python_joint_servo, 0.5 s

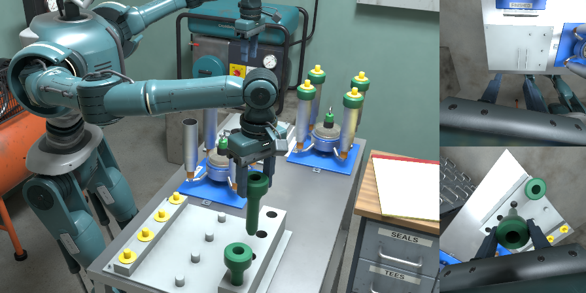R joints 107 42 -101 49 -81 98 -130, 583 -410 240, 1 0 -100, -69 -72 0, 54. L joints 112 50 -94 92 105 -101 19, 479 270 272, 1 -1 -100, -40 -92 0, 42. Torso joints 448. Base. Camera 650 -1209 783, -15 86 -49, 98 18 2
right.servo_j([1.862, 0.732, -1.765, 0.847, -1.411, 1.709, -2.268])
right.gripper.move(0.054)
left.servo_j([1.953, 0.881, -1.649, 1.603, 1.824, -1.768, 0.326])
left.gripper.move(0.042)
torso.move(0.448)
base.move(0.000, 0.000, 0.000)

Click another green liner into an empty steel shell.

right.servo_j([2.012, 0.671, -1.752, 1.043, -1.321, 1.826, -2.070])
right.gripper.move(0.044)
left.servo_j([1.954, 0.881, -1.648, 1.602, 1.825, -1.769, 0.325])
